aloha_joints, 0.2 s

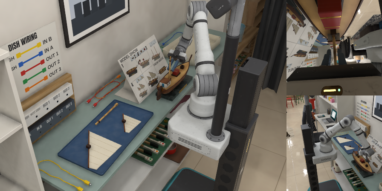R joints 52 44 103 31 88 -161, 386 -233 181, -3 86 -51, -100 -4 -1, 19. Torso joints 547. Base. Camera -425 1306 1224, 45 -68 -58, -83 -55 0
[0.907, 0.760, 1.793, 0.533, 1.537, -2.817, 0.17, 0.547, 0.000, 0.000, 0.000]

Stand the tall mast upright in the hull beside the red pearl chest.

[0.917, 0.739, 1.721, 0.513, 1.594, -2.773, 0.17, 0.547, 0.000, 0.000, 0.000]
